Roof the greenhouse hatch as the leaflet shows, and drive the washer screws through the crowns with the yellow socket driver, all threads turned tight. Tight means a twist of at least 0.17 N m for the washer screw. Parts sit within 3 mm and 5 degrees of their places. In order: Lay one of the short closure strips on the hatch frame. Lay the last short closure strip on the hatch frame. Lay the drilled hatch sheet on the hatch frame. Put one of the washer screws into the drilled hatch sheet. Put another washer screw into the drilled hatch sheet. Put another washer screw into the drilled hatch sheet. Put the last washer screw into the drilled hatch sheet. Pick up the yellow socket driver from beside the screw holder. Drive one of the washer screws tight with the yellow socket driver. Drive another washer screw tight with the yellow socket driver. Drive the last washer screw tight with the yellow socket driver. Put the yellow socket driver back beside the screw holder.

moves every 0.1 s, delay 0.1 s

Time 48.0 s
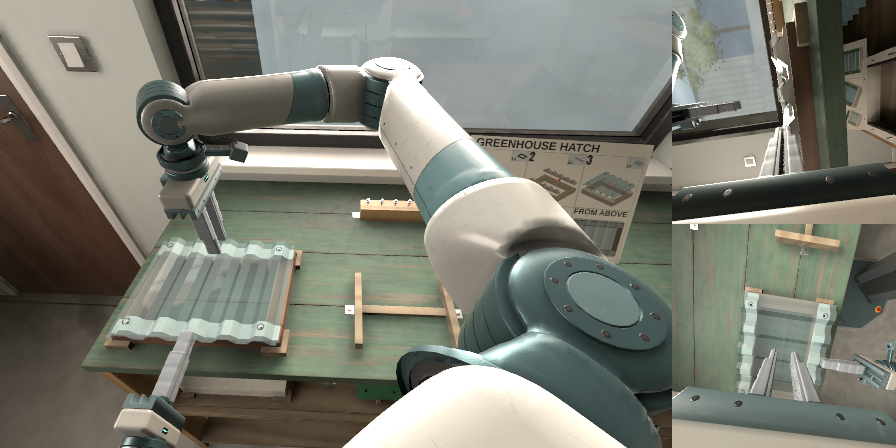C544 R441614354500600500496500400025e522551382 L427645324504500600500600500003e431656172 E455544

hold
hold
hold
hold
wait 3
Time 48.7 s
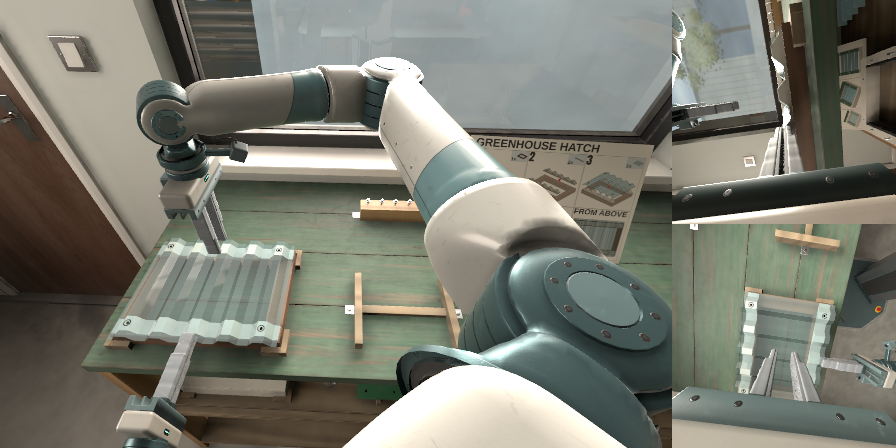C544 R441614354500600500496500400025e522551382 L427647324504499600500600501003e430655172 E455544

hold
R508500506 L501500499500500500510
R517501513 L501500499500500500509
R530503525
R539504532 L501499498
R545506539 L500499489
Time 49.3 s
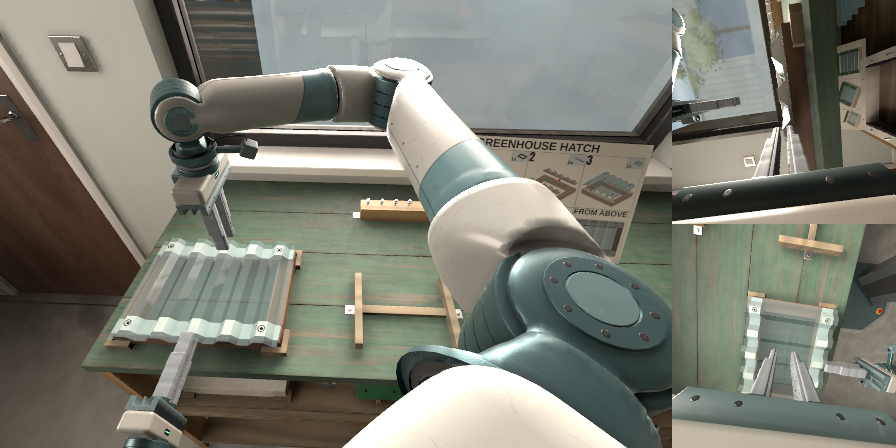C544 R446614358500600500496500400025e527551383 L427647324504499600500600501012e430655172 E455544

R548508541 L499498479500500500528
R549509542e554503498 L498497467
R549509541 L498494460
R549509541 L498493451
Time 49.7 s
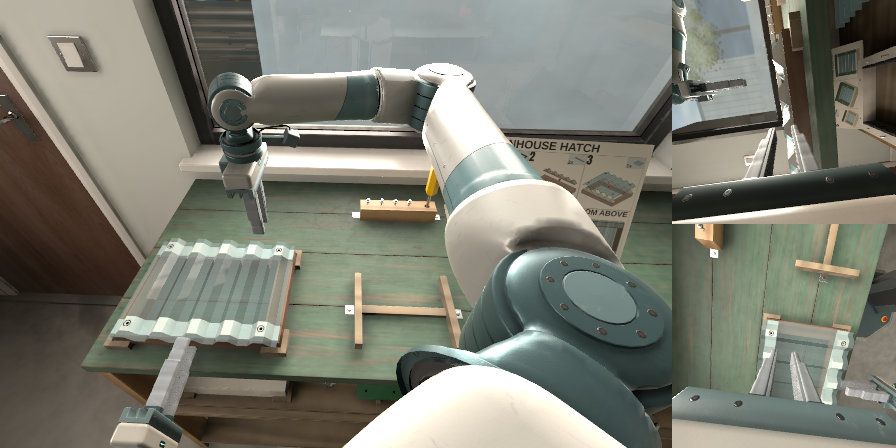C544 R461617372500600500496500400025e546553383 L427647318504500600500600500040e429654166 E455544

R549510542 L498490447
R549510542 L498490452
R549510542 L499492463
R549509543 L499495478
